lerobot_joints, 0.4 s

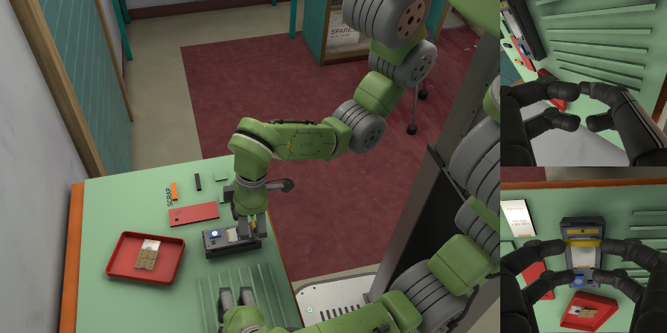R joints -26 -35 58 96 113 153 48, 362 -71 894, 9 0 -100, -4 100 -1, 33, tips 19 -25 131, 18 24 131, -18 17 129, -18 -18 128. L joints 18 -24 45 95 97 -140 -42, 430 141 911, 20 -61 -77, 16 79 -59, 0, tips 0 0 147, 18 -11 108, -18 -11 109, -18 11 109. Torso joints 720. Base. Camera 434 463 1664, -11 -67 -73, -98 18 -2
{"right_j1.pos": -26.1, "right_j2.pos": -34.5, "right_j3.pos": 58.1, "right_j4.pos": 95.6, "right_j5.pos": 113.1, "right_j6.pos": 153.0, "right_j7.pos": 48.4, "right_grip.pos": 26, "right_thumb_x.pos": 18.6, "right_thumb_y.pos": -25.1, "right_thumb_z.pos": 131.0, "right_index_x.pos": 18.4, "right_index_y.pos": 24.1, "right_index_z.pos": 130.8, "right_middle_x.pos": -18.4, "right_middle_y.pos": 17.0, "right_middle_z.pos": 128.6, "right_ring_x.pos": -18.4, "right_ring_y.pos": -17.7, "right_ring_z.pos": 128.3, "left_j1.pos": 17.7, "left_j2.pos": -24.3, "left_j3.pos": 44.8, "left_j4.pos": 94.5, "left_j5.pos": 96.7, "left_j6.pos": -140.1, "left_j7.pos": -42.4, "left_grip.pos": 0, "left_thumb_x.pos": 0.0, "left_thumb_y.pos": 0.1, "left_thumb_z.pos": 147.0, "left_index_x.pos": 18.4, "left_index_y.pos": -11.2, "left_index_z.pos": 108.0, "left_middle_x.pos": -18.4, "left_middle_y.pos": -11.3, "left_middle_z.pos": 108.6, "left_ring_x.pos": -18.4, "left_ring_y.pos": 11.2, "left_ring_z.pos": 108.5, "t1.pos": 719.6, "forward.pos": 0.0, "left.pos": 0.0, "turn_left.pos": 0.0}

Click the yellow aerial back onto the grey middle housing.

{"right_j1.pos": -25.9, "right_j2.pos": -33.6, "right_j3.pos": 56.2, "right_j4.pos": 95.7, "right_j5.pos": 114.5, "right_j6.pos": 152.0, "right_j7.pos": 48.8, "right_grip.pos": 15, "right_thumb_x.pos": 18.6, "right_thumb_y.pos": -21.6, "right_thumb_z.pos": 128.5, "right_index_x.pos": 18.4, "right_index_y.pos": 17.2, "right_index_z.pos": 128.4, "right_middle_x.pos": -18.4, "right_middle_y.pos": 16.9, "right_middle_z.pos": 128.6, "right_ring_x.pos": -18.4, "right_ring_y.pos": -17.9, "right_ring_z.pos": 128.0, "left_j1.pos": 17.7, "left_j2.pos": -24.3, "left_j3.pos": 44.8, "left_j4.pos": 94.6, "left_j5.pos": 96.6, "left_j6.pos": -140.1, "left_j7.pos": -42.4, "left_grip.pos": 0, "left_thumb_x.pos": 0.6, "left_thumb_y.pos": 0.5, "left_thumb_z.pos": 146.6, "left_index_x.pos": 18.4, "left_index_y.pos": -11.1, "left_index_z.pos": 107.9, "left_middle_x.pos": -18.4, "left_middle_y.pos": -11.4, "left_middle_z.pos": 108.5, "left_ring_x.pos": -18.4, "left_ring_y.pos": 11.3, "left_ring_z.pos": 108.5, "t1.pos": 719.5, "forward.pos": 0.1, "left.pos": -0.2, "turn_left.pos": 0.0}
